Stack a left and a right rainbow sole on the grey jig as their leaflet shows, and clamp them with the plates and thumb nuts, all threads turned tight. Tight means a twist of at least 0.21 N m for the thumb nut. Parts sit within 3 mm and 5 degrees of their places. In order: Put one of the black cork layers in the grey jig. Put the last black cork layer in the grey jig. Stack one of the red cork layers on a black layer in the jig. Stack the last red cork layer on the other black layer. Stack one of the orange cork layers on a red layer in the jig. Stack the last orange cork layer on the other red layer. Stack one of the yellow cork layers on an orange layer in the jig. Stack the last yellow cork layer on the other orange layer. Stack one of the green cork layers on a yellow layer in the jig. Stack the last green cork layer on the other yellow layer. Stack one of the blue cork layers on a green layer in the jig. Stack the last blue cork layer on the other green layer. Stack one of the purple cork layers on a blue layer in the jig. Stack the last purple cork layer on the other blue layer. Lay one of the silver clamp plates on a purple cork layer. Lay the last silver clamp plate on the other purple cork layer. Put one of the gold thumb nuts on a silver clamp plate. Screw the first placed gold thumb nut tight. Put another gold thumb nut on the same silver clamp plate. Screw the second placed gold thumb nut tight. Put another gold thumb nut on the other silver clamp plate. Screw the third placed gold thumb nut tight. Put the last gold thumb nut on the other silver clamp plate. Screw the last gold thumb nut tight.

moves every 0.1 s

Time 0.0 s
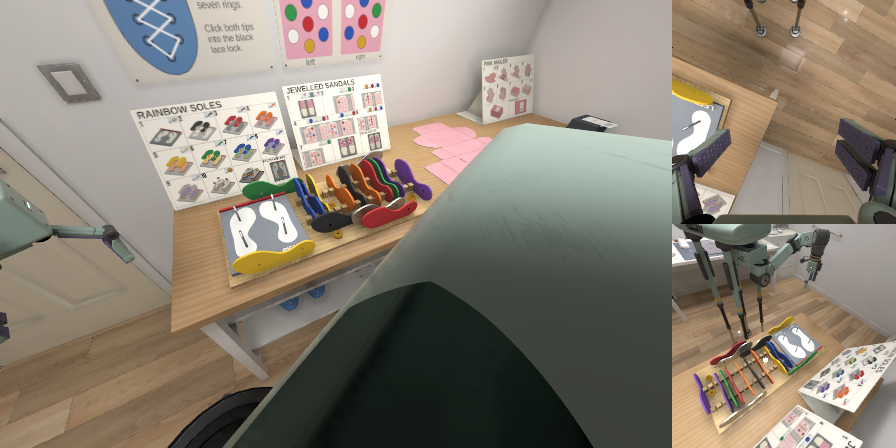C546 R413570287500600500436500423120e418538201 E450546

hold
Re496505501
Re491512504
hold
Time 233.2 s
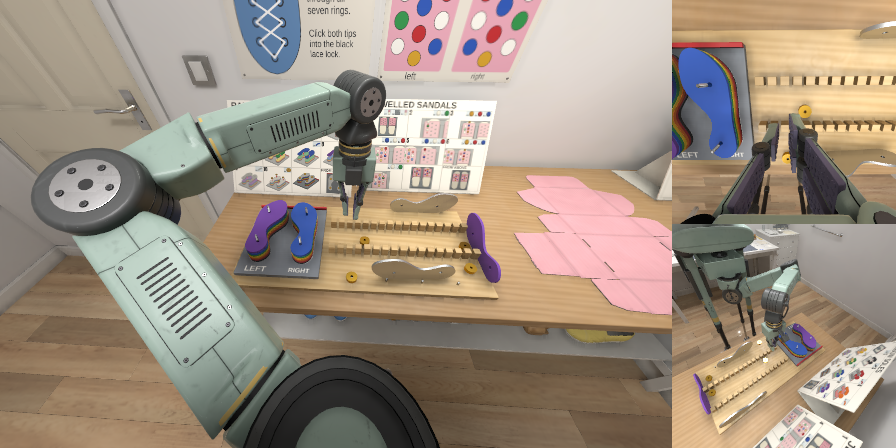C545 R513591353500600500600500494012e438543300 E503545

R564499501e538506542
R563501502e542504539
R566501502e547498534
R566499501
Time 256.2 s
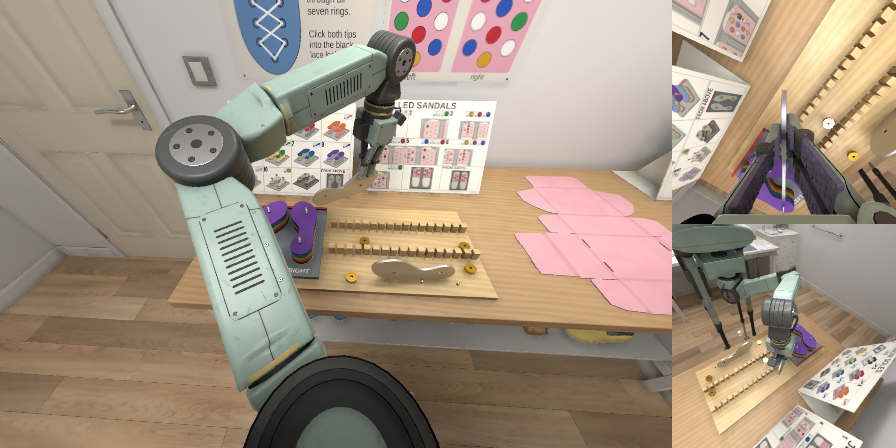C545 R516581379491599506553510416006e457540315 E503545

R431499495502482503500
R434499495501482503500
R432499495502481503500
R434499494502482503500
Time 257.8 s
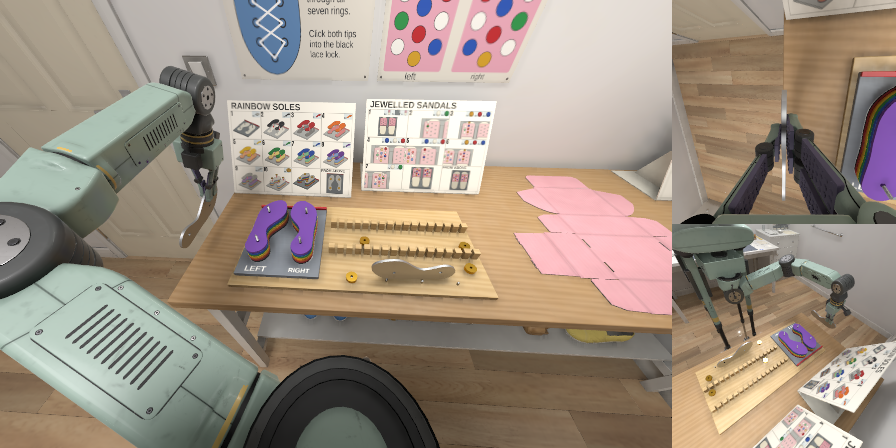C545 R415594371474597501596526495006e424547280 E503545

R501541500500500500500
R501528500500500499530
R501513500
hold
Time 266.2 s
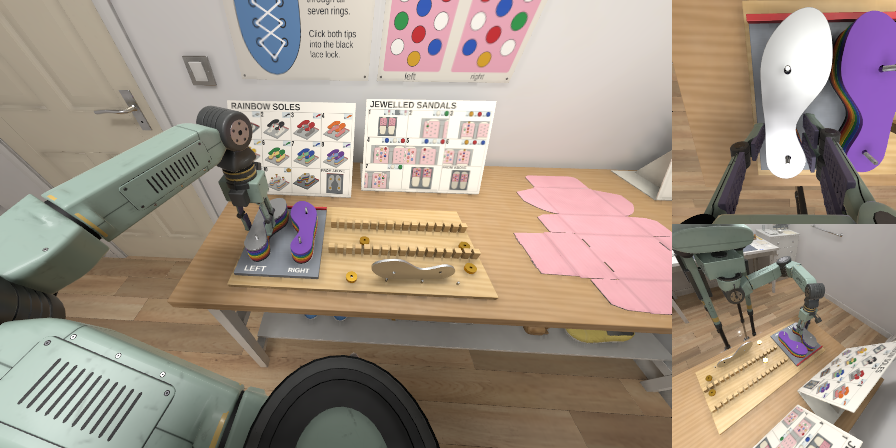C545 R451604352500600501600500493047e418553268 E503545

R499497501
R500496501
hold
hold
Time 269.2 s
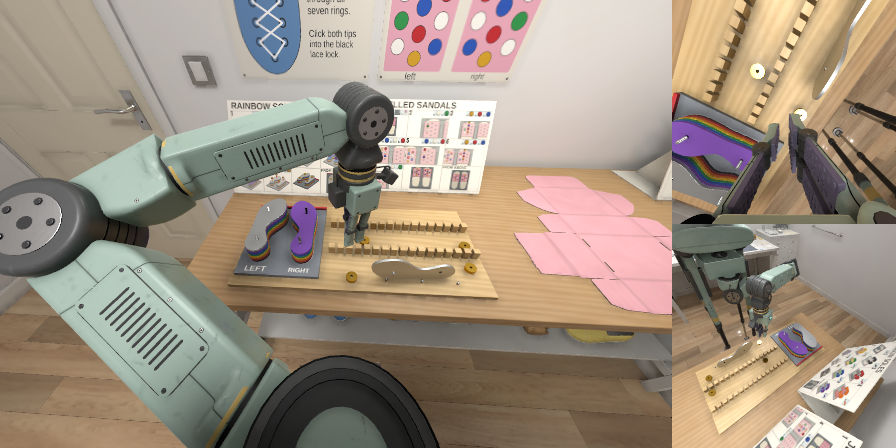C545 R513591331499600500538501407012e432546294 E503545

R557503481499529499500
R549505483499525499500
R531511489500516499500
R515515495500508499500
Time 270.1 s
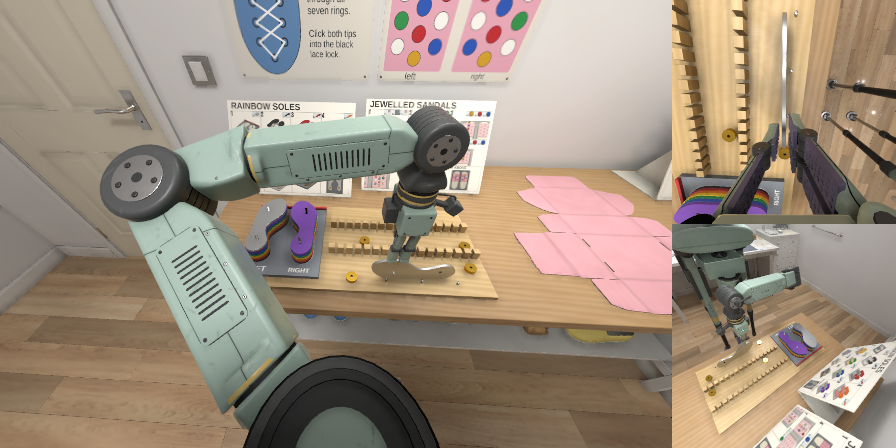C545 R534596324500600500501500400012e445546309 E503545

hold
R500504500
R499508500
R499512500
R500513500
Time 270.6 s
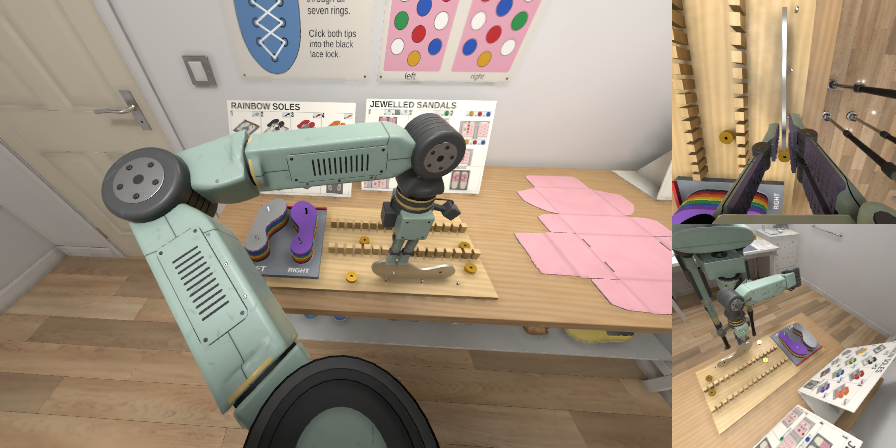C545 R533599324500600500501500400012e445548309 E503545

R500512500
R500511500500501500500
hold
R500502500
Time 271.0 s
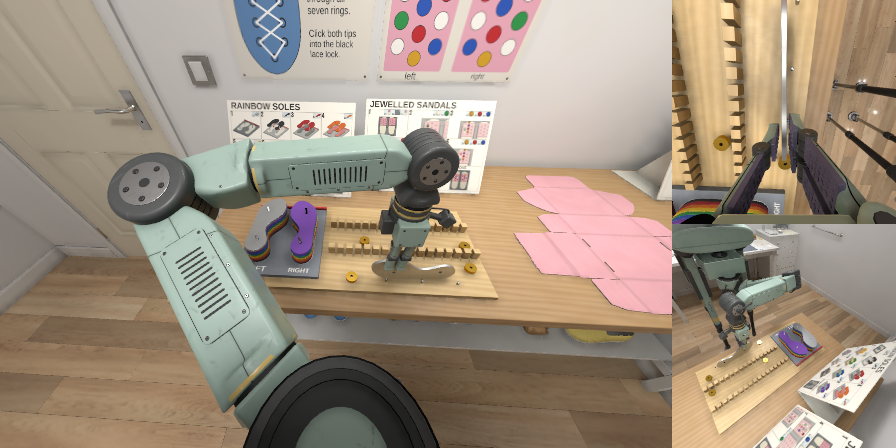C545 R533604324500600500500500400012e444549310 E503545

hold
R500500500500500500488
hold
hold
hold
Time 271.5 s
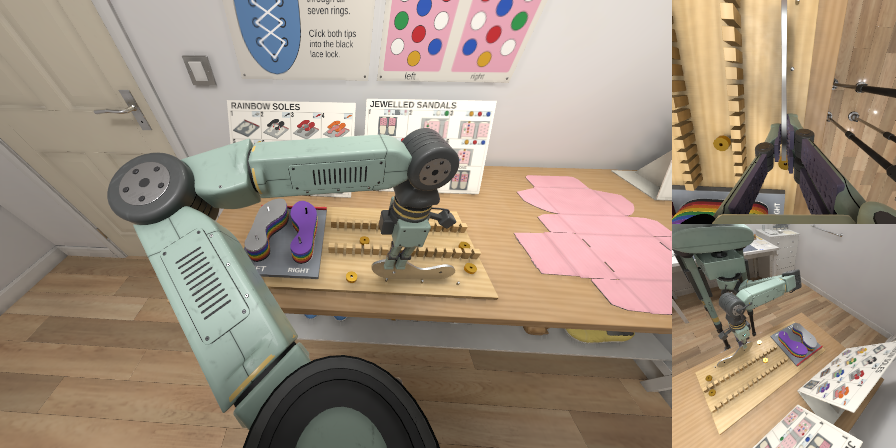C545 R533604324500600500500500400006e444550310 E503545

hold
hold
hold
hold
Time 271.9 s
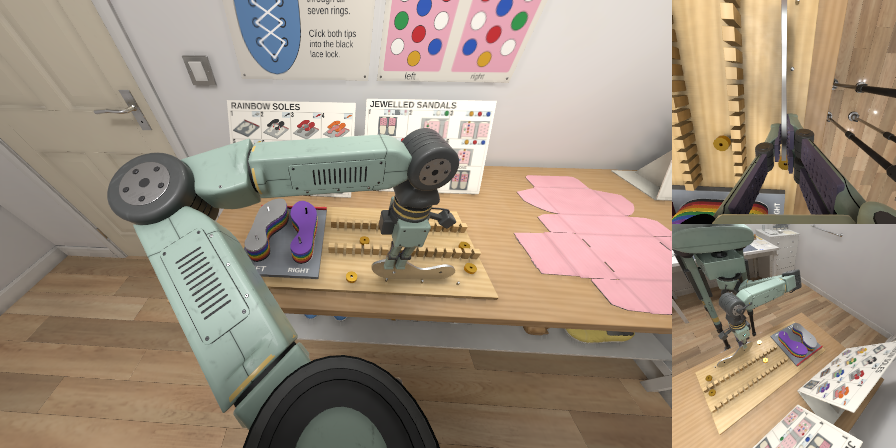C545 R533604324500600500500500400006e444550310 E503545

R500489500
R500475500
R500460500
R500452500
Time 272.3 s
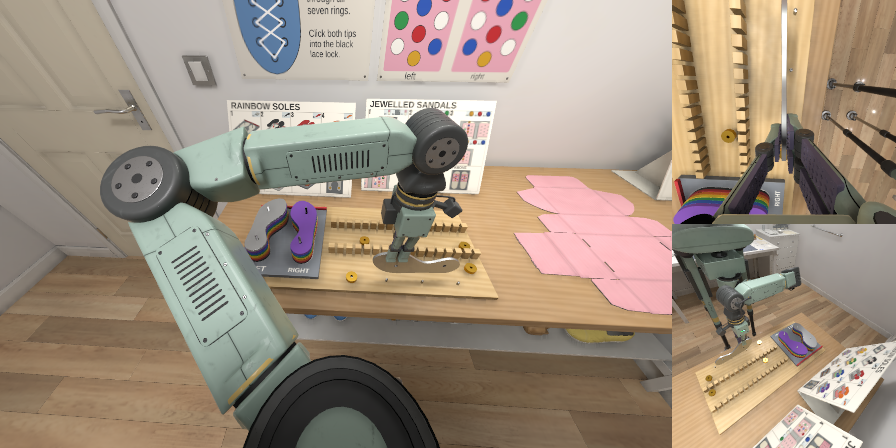C545 R533594324500600500500500400006e445546309 E503545

R500458500
R500472500
R500485500
hold
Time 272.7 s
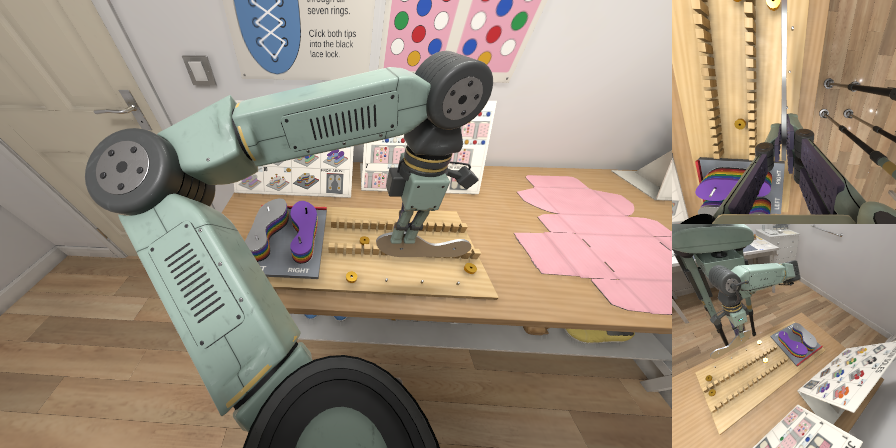C545 R533581324500600500500500400006e447540307 E503545

hold
hold
R500498500
R498497501500499499500
R490498502501496500500
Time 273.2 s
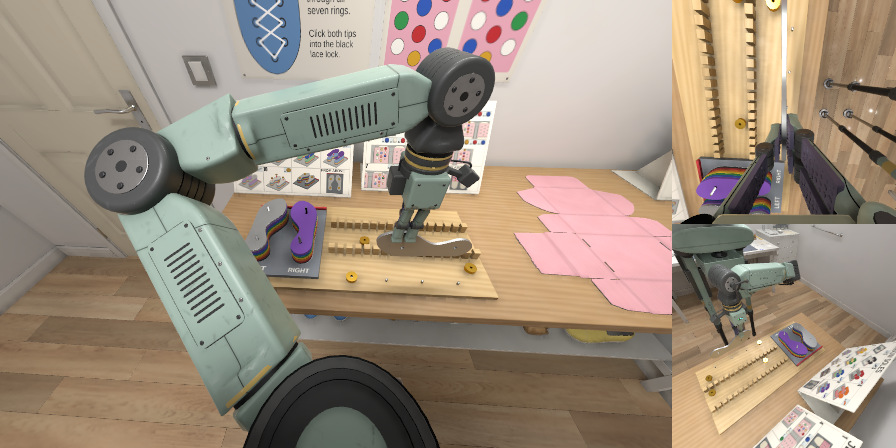C545 R533580324500600500501500400006e447540307 E503545

R478499504501492501500
R461499507502486502500
R448500509502481502500
R440500511503478503500
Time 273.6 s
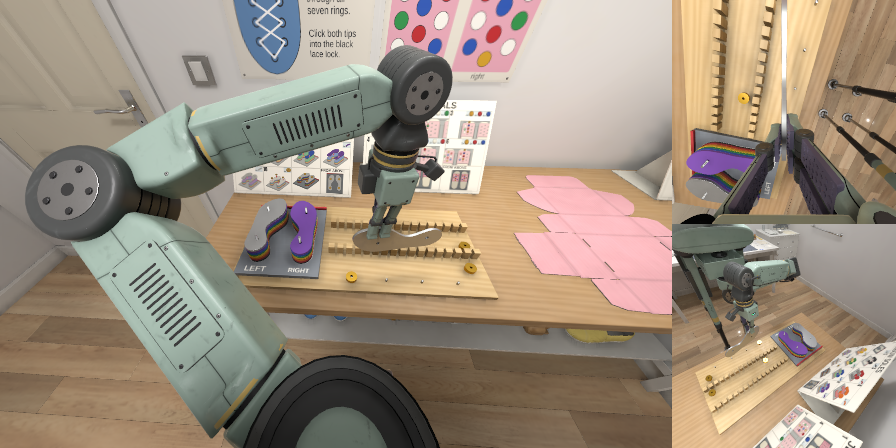C545 R518580327498600502520503402006e437542297 E503545

R436499512503477503500
R435499512503477504500
R434499512503477504500
R435500512503476504500
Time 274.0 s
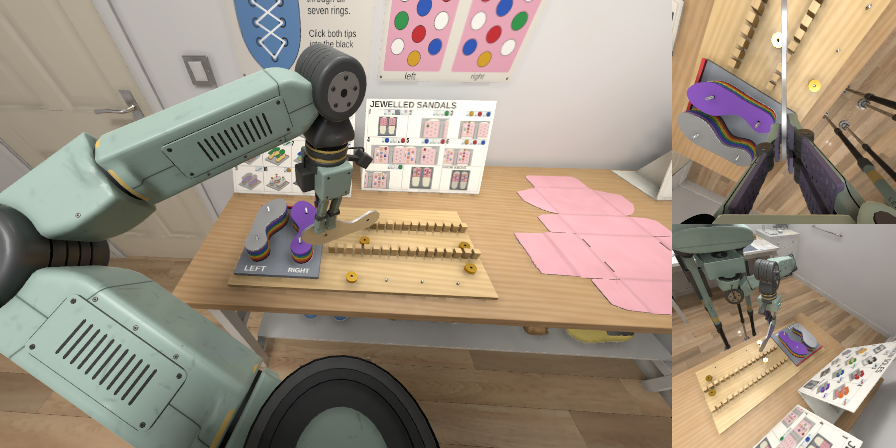C545 R491580332492600505551508414006e425545279 E503545

R434500512503476504500e487496458
R435499512504476504500e493489458
R434499512504476504500e495492464
R435499512504477504500
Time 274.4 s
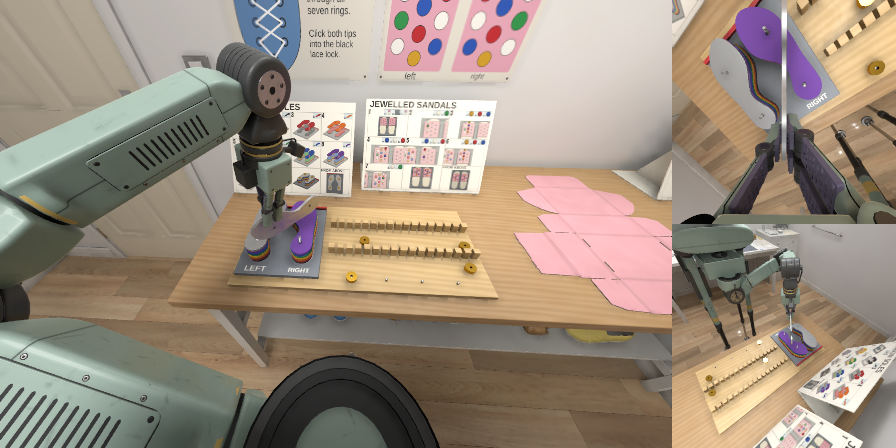C545 R463580337485599505577515438006e420543263 E503545

R435500512504477504500
R435499512504477504500
R435499512504476504500
R435501512504476504500
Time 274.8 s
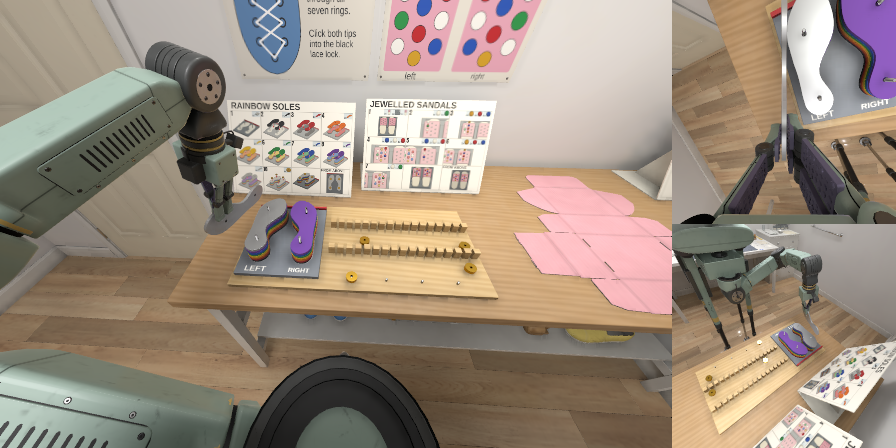C545 R438580341480598504591520464006e419543257 E503545

R438505512504478504500
R453521509503483503500
R471538506502490502500
R487548504501495502500
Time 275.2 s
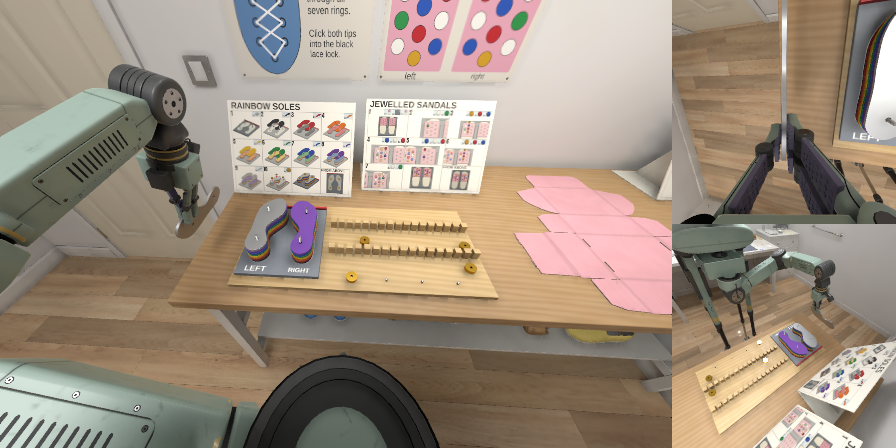C545 R415589345475597501597525494006e418547256 E503545

R496549502
R501541501
R501527501501501500530
R501513500
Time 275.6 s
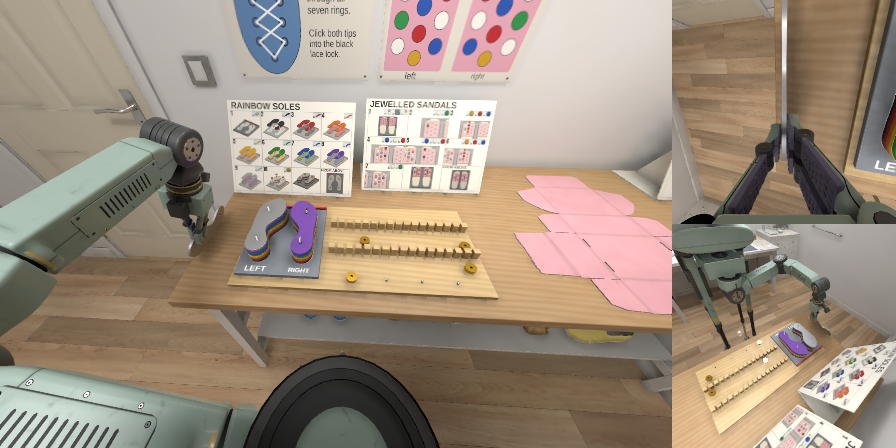C545 R413606345474597501596526495007e415555256 E503545

R501504500
hold
hold
hold
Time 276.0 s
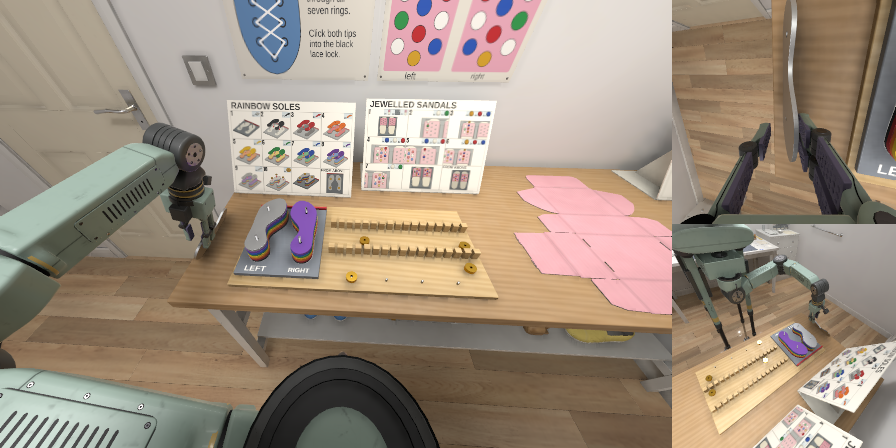C545 R414607345474597502596526495036e415555255 E503545

R501501500500500499528
R505507500500500495500
R509514500499500490500
R513521499499500487500
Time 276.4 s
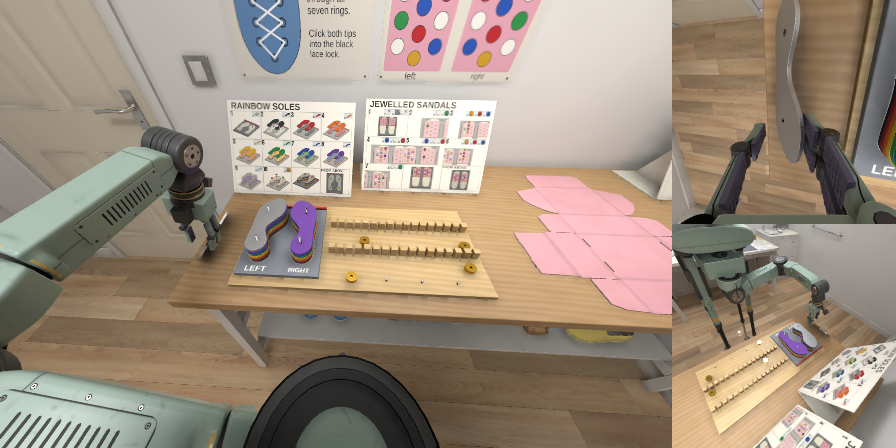C545 R416610345481598501598519495051e414558256 E503545

R514523501499500485500
R509518510499502488500
R502511521499504491500
R495503532500506496500
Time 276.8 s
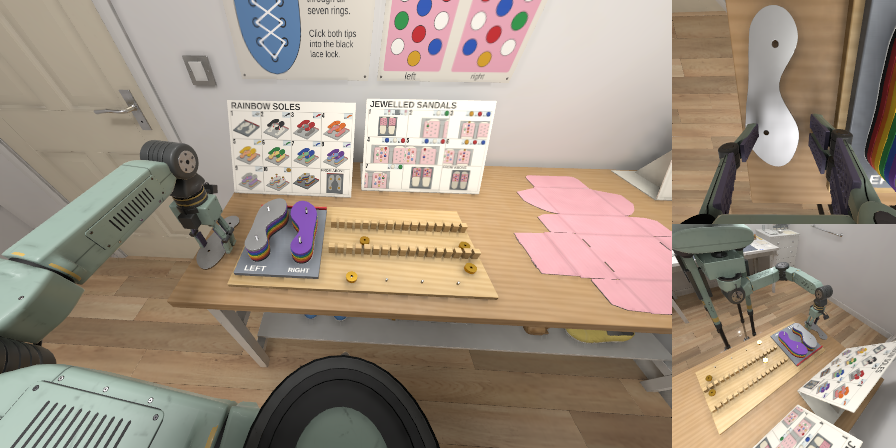C545 R419618350499600500600501492064e413565260 E503545

R490499538500507498500
R490497534500506500500
R493497523501505501500
R496498512
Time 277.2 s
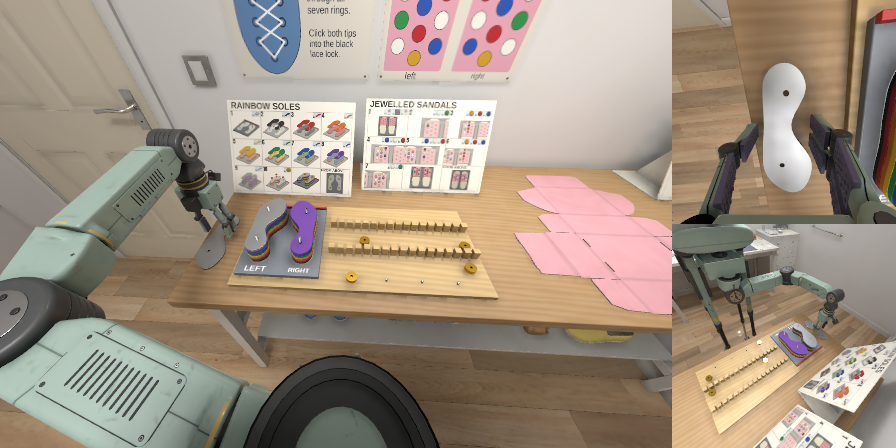C545 R416617363501600499599499483064e416566273 E503545

hold
hold
hold
hold
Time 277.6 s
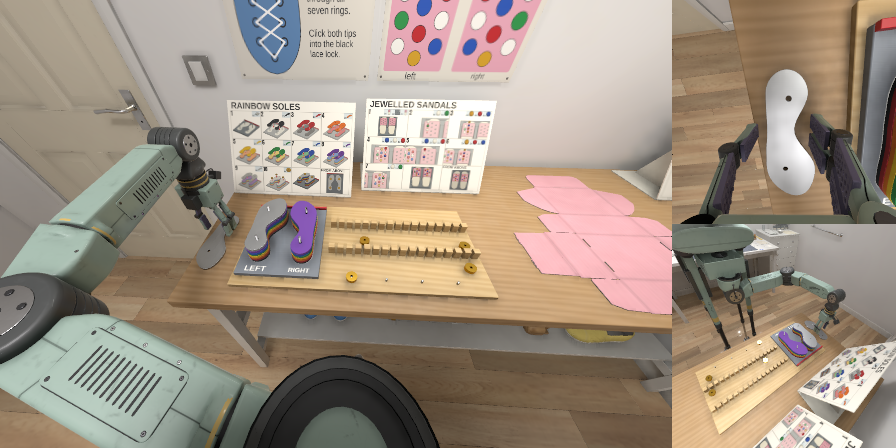C545 R415617364500600500598500483064e416566274 E503545

hold
R500504500500501500500
R500509499500503500500
R500510499
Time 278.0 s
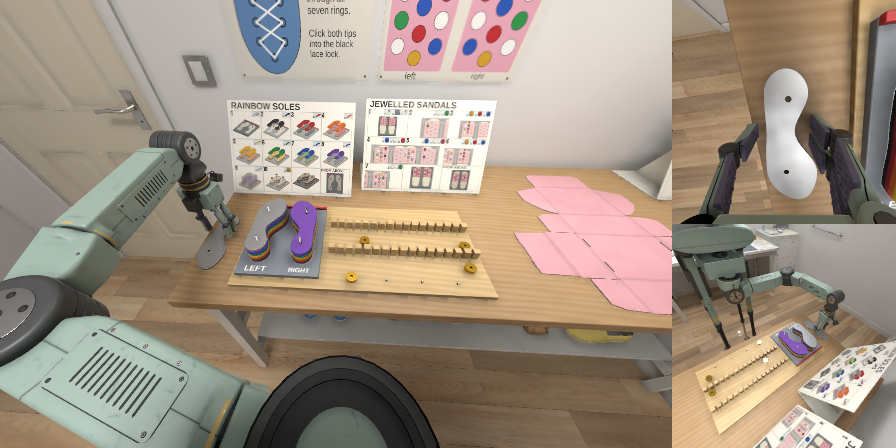C545 R415619364500600500598500480064e416567274 E503545

R499508499
R500505500
hold
hold
R500500500500500500460
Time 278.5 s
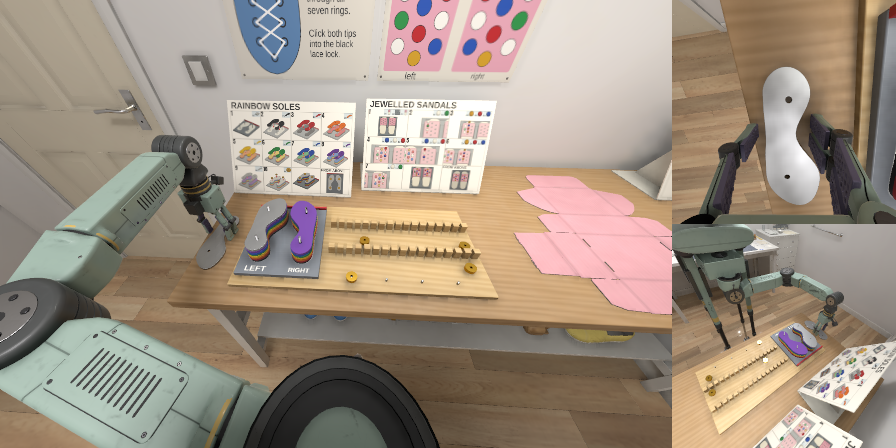C545 R415621364500600500598500480064e416568273 E503545

R500500500500500500460
R500500500500500500460
R500500500500500500460
R500500500500500500460
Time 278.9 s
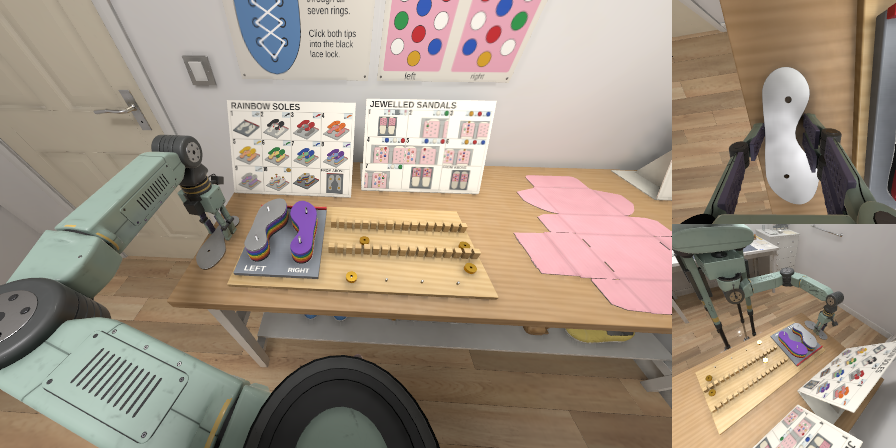C545 R415621364500600500598500480048e416568274 E503545

R500501500500500500490
R500501500500500500490
R499501500500500500490
hold
hold
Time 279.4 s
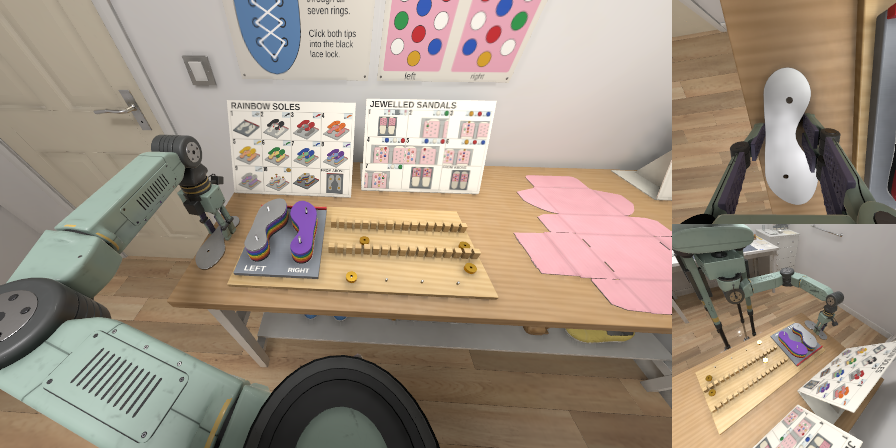C545 R415621364500600500598500480047e416568274 E503545

hold
R500490500
R500476500
R500457500
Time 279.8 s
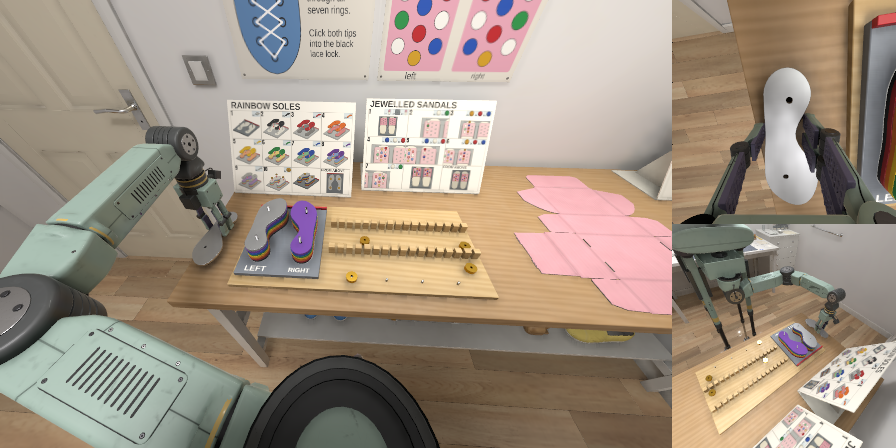C545 R415614363500600500598500480047e416566273 E503545

R501445500500501500500
R505442499499506500500
R510448498499513500500
R518468497500524500500
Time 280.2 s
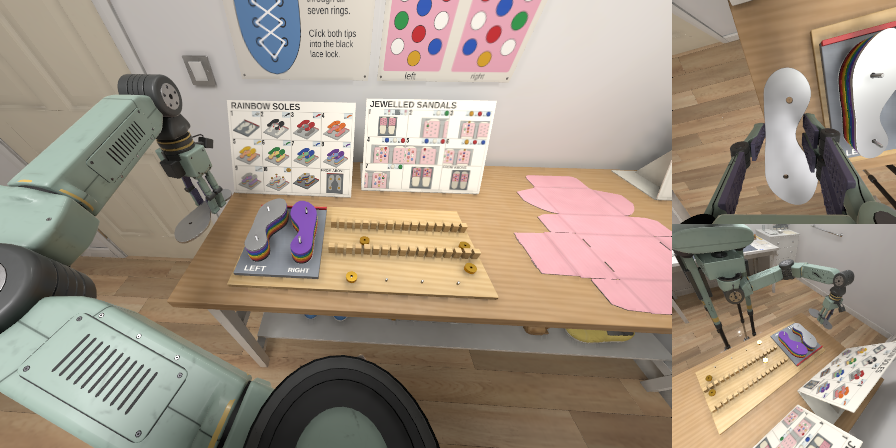C545 R418592363500600500594500467047e420554276 E503545

R524487496500532500500
R527498495499535500500e500495494
R528500494499536500500e501492496
R528499494500537500500
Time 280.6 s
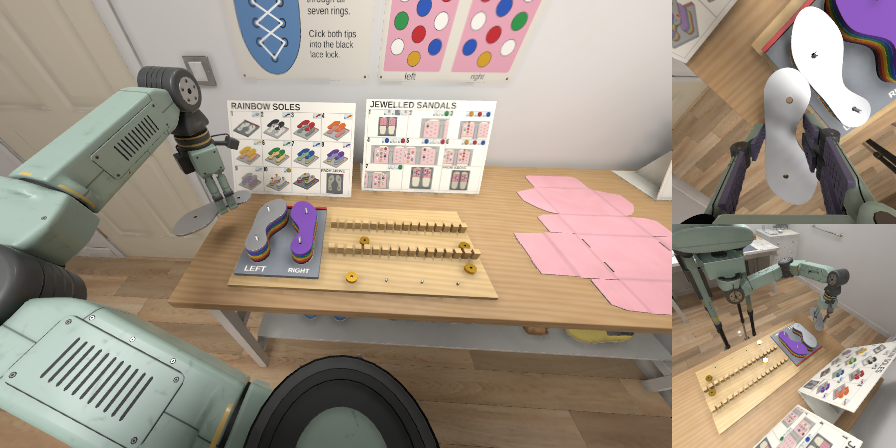C545 R430591361499600500564500423047e420552274 E503545

R528500494500537499500
R527500495499536499500
R527500495499536500500e501498501
R528499495500537500500e503491499
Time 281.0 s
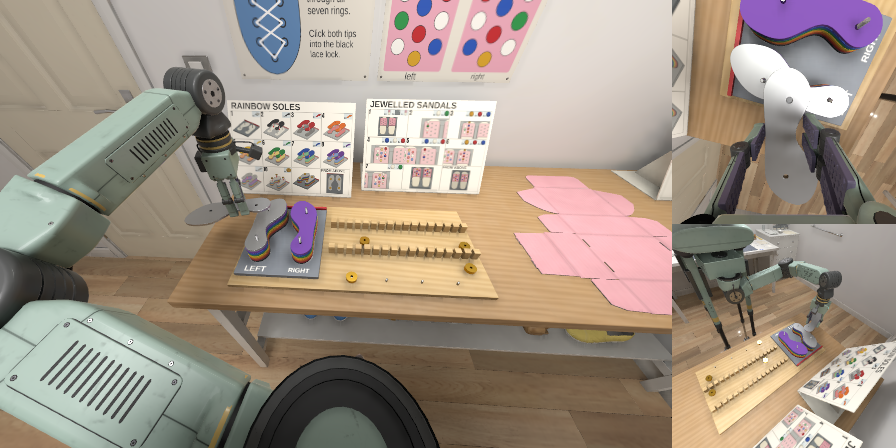C545 R442591358500600500515500401047e420553274 E503545

R528499494500537500500e502495500
R527499494500536500500
R527499495499536499500
R528500495499537499500
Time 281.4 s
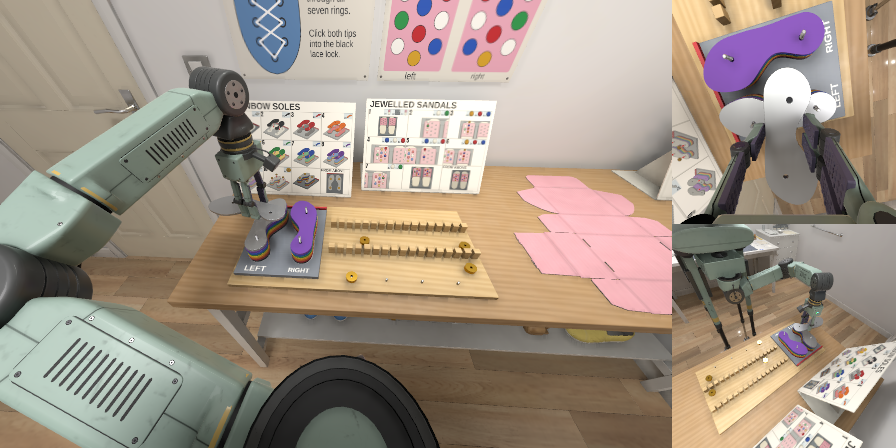C545 R453590356500600500462500407047e420552275 E503545

R528500495500536500500e504493505
R527500494500536500500e504490502
R528499494500537500500
R528499495500536500500
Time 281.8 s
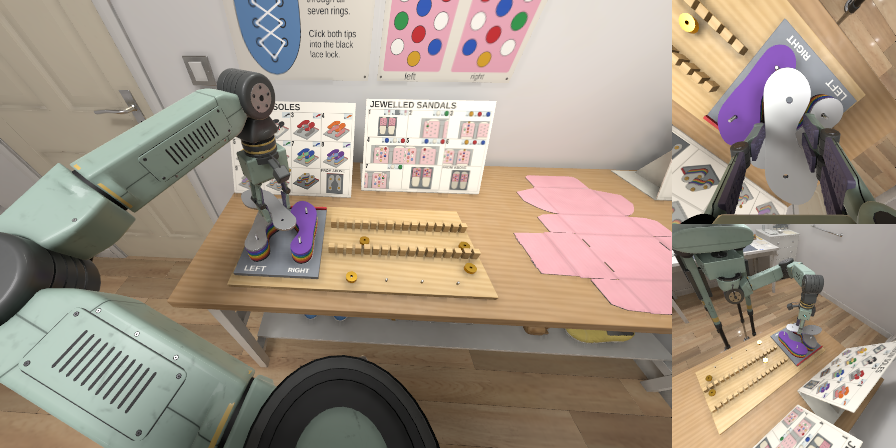C545 R465591354500600500420500441047e421552277 E503545

R528499495500536500500e503504511
R527499494500536500500e505493507
R526501494500535500500e505493507
R523507495500531500500e503502509
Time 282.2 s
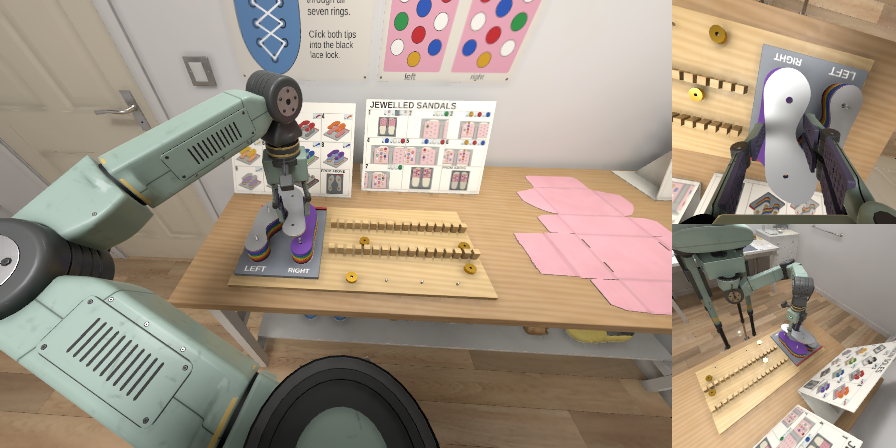C545 R477591351500600500401500489047e423551281 E503545

R518513497500524499500
R509516499500512499500
R503515500500504500500
R500509500
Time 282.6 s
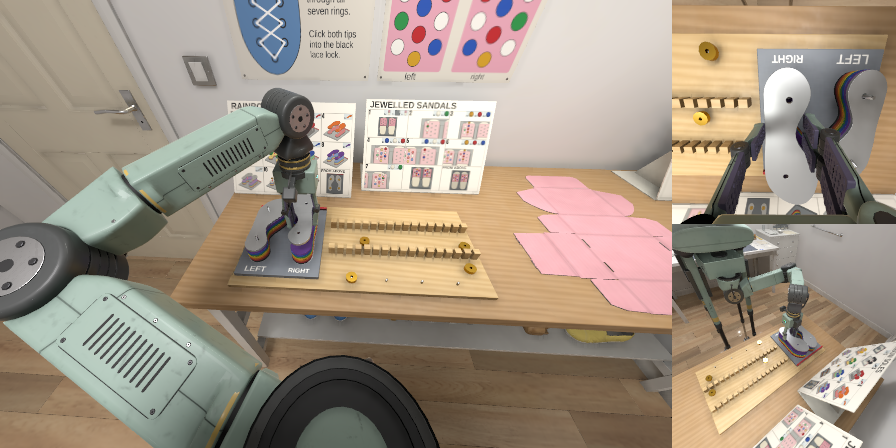C545 R480598351500600500400500506047e423555284 E503545

R500503499
hold
hold
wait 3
R500501500500498500500
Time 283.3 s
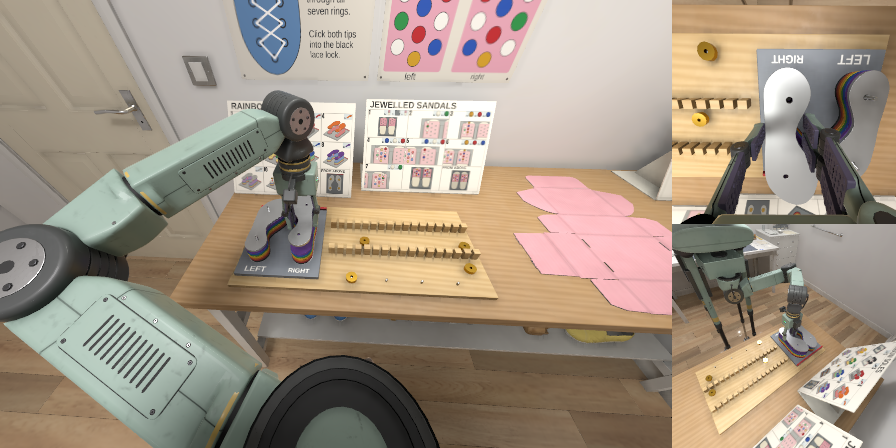C545 R480598351500600500400500505047e423556284 E503545

R500503500500497500500
R499505500
R499505500500499500500
hold
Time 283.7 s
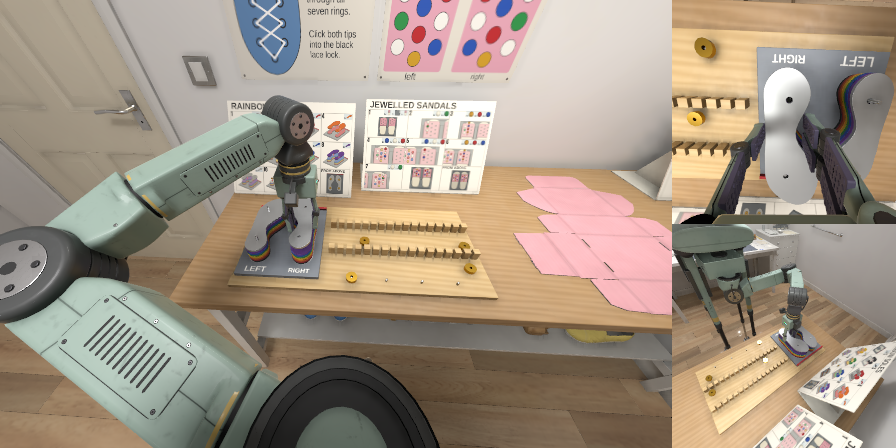C545 R480600351500600499400500502047e422556284 E503545

hold
hold
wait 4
R501504500
R501509500
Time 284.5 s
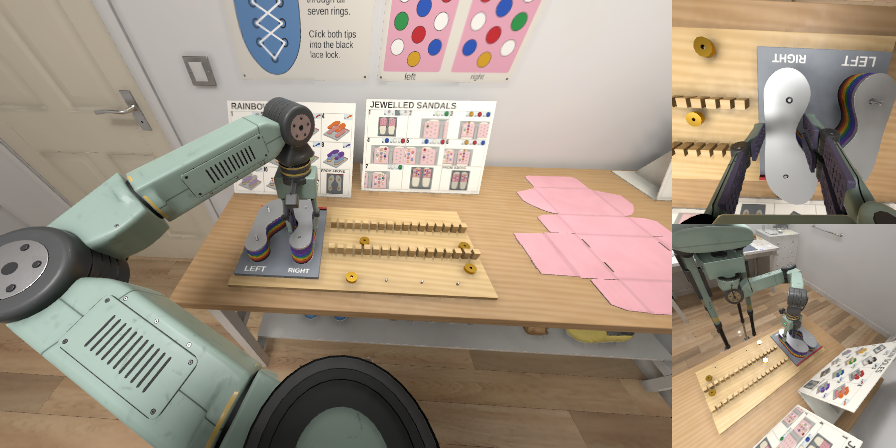C545 R480601351500600499400500502047e422557284 E503545

R501511500
R500509499
R500506499
hold
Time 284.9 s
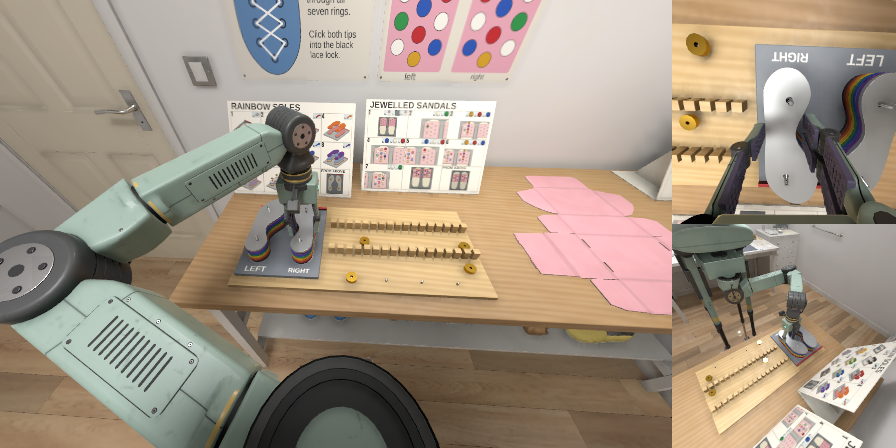C545 R480604351500600499400500502047e422558284 E503545

hold
R500498500
R499495501
R499494501
hold
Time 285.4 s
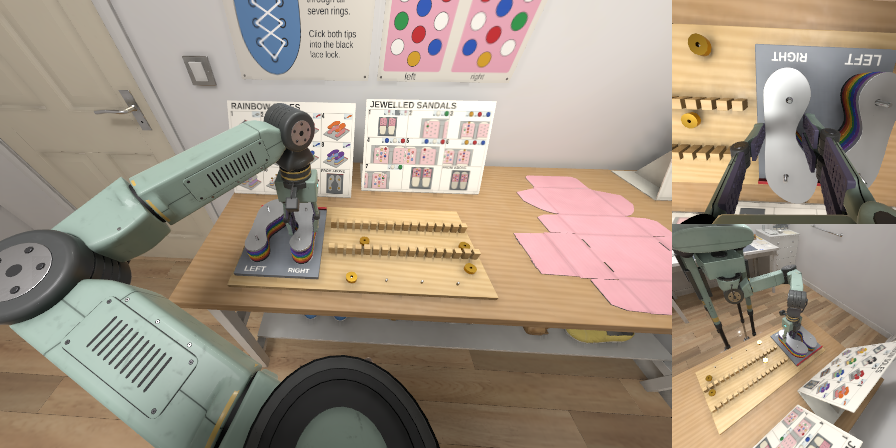C545 R480603351500600499400500502047e422558284 E503545

hold
hold
R500503500
R500507500
hold
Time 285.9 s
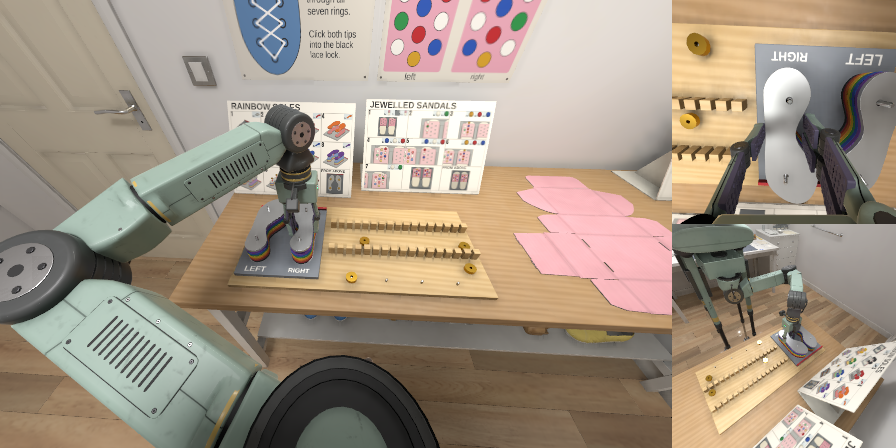C545 R480604351500600499400500502047e422559284 E503545

hold
hold
hold
R500501500499500500510
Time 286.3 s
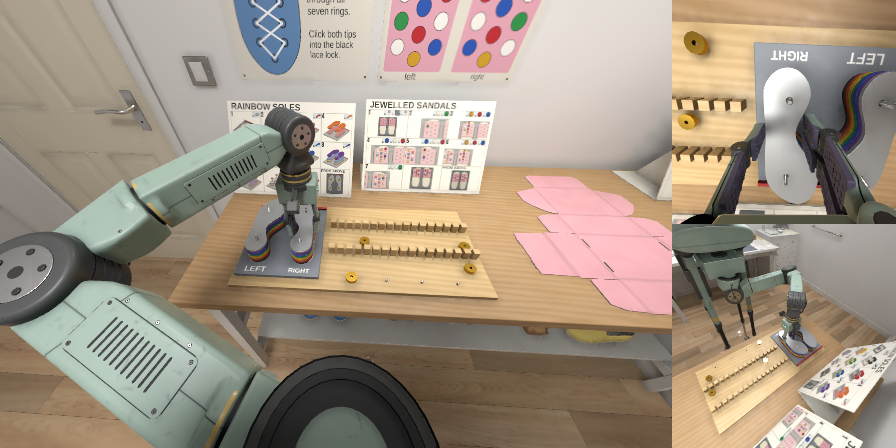C545 R480604351500600500400500502047e422559284 E503545

hold
hold
hold
hold
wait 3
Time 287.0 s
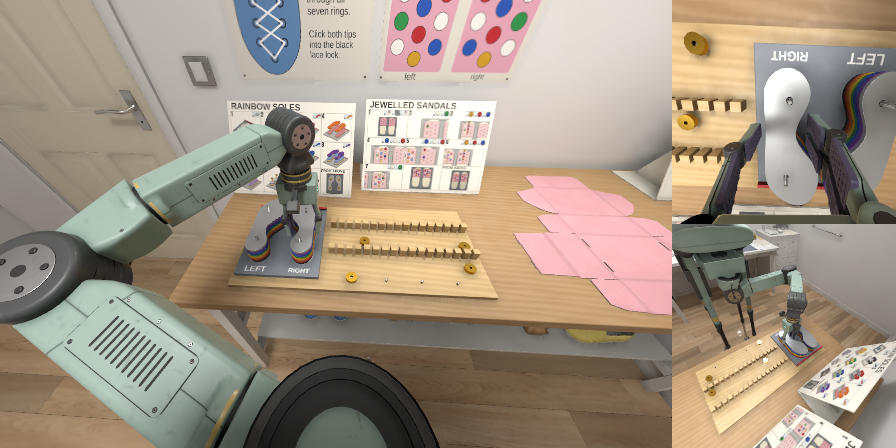C545 R480605351500600499400500502057e422559284 E503545

R500490500
R501479499500499500483
R506474494500489500500
R511476490500478500500
